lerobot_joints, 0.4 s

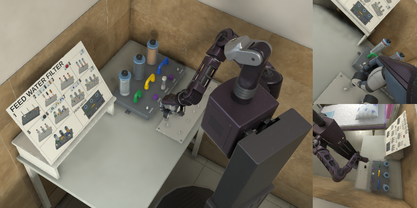R joints 79 22 -132 119 10 -64 110, 380 -5 100, 0 0 -100, 91 41 1, 16, tips 12 24 105, 20 52 106, 6 53 105, -8 33 51, -17 33 47. Torso joints 783. Base. Camera -347 673 1475, 46 -39 -80, -57 -82 7
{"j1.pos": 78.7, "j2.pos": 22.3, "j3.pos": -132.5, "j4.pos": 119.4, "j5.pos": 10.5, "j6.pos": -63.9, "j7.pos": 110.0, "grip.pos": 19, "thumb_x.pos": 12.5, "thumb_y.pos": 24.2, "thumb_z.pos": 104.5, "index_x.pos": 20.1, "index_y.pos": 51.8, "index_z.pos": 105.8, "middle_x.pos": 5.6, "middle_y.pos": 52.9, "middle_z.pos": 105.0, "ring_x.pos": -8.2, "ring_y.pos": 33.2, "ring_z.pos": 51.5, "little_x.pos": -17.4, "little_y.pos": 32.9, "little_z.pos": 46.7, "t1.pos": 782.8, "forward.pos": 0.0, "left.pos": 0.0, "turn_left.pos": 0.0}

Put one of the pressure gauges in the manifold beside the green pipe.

{"j1.pos": 80.9, "j2.pos": 21.1, "j3.pos": -122.3, "j4.pos": 107.3, "j5.pos": 24.3, "j6.pos": -54.7, "j7.pos": 95.6, "grip.pos": 1, "thumb_x.pos": 13.5, "thumb_y.pos": 36.7, "thumb_z.pos": 100.8, "index_x.pos": 18.9, "index_y.pos": 44.4, "index_z.pos": 103.6, "middle_x.pos": 4.9, "middle_y.pos": 48.1, "middle_z.pos": 103.2, "ring_x.pos": -8.3, "ring_y.pos": 33.2, "ring_z.pos": 49.8, "little_x.pos": -17.5, "little_y.pos": 32.9, "little_z.pos": 45.0, "t1.pos": 782.6, "forward.pos": 0.0, "left.pos": -0.1, "turn_left.pos": 0.0}
